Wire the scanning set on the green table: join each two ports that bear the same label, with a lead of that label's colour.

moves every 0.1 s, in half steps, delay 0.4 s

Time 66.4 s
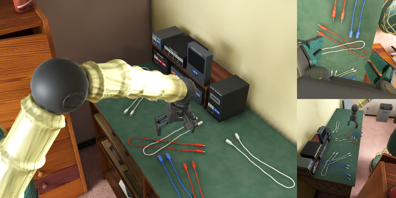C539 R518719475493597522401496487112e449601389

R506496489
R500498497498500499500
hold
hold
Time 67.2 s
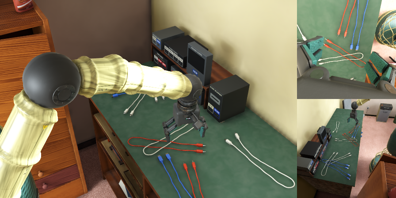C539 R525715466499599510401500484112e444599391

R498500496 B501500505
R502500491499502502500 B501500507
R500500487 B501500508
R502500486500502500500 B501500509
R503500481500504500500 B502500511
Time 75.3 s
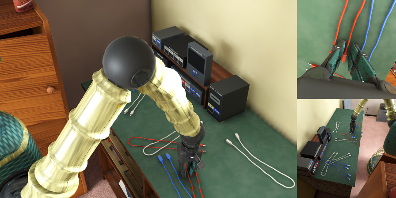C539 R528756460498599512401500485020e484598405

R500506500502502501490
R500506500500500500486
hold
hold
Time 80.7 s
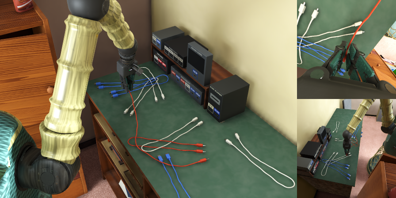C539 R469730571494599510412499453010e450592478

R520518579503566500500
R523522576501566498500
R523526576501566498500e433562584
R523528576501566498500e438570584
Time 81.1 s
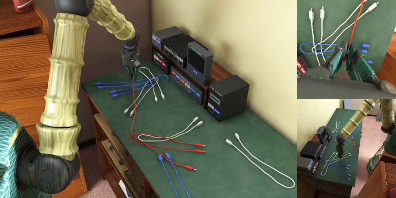C539 R474730588499599512400500494010e440597491

R526530579501564498500
R533534577501562498500
R542540571501560498500
R552544559501550498500
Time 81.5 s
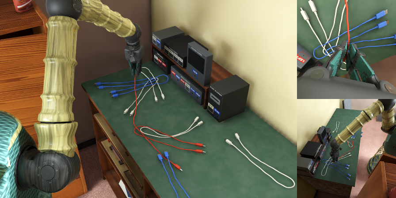C539 R478735605505599512410500543010e427608510

R558544543501540498500
R551534527501524498500
R537520518
R519506508
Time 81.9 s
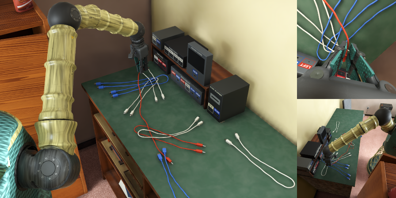C539 R486743622510599508439500579010e420627527

R506500499
R501498496
hold
hold
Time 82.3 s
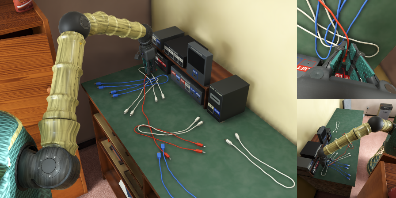C539 R495750628512599506451500587010e426640535

hold
R504498498
R508496496
R511494496
R510496500
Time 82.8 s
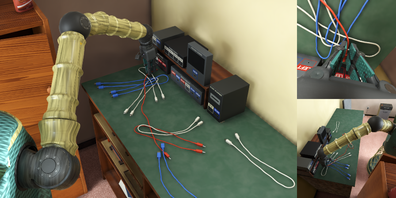C539 R496750627512599507451500587010e426640535

R506498505
R508500506
R508500506
R509498505
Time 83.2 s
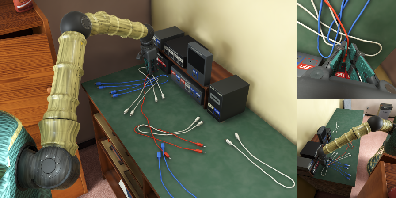C539 R498749627512599507451500587010e428639535

R509498505
R509500505
R509500505
R511500506
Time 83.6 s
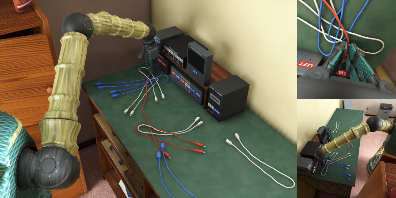C539 R499749628512599507451500587010e429641536

R511498506
R509500505
R509500505
R510498503
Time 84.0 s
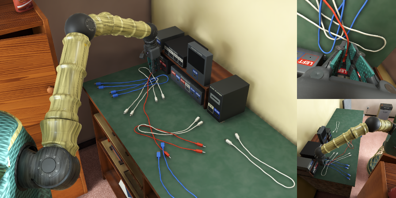C539 R501749629512599507451500587010e431642536

R512498505
R512498505
R513498506
R515498507
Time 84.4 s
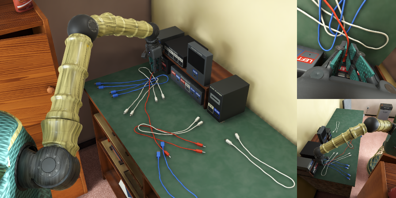C539 R504749631512599507451500587010e433644537

R513498506
R500500500501500498500
hold
hold
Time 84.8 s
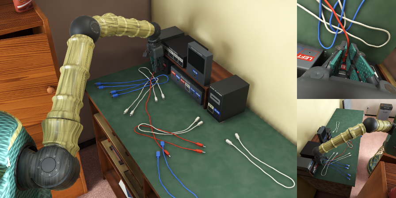C539 R505749632512599506451500587010e435645537

hold
hold
hold
R501498498501500498512
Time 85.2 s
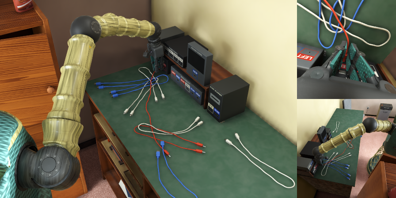C539 R505749632511599506451500587010e435645537

hold
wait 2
R496494499
R485476493
R473458483500504500509
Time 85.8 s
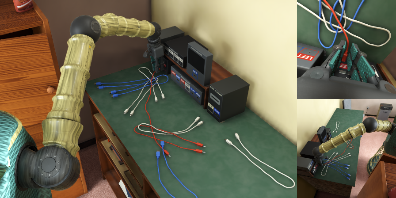C539 R506749631512599507451500587023e435644537

R458454463500510500500
R454464443498516499536
R471480416498524499500
R492492394499530502523
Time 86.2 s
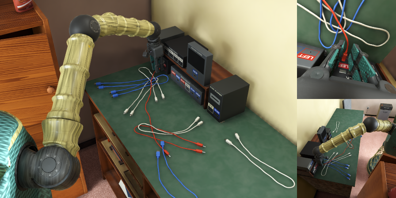C539 R504747631512599507451500587022e433643536

R505498382499532502500e460452464
R507502381499536502500
R505502382499540502500
R507502381497540500500
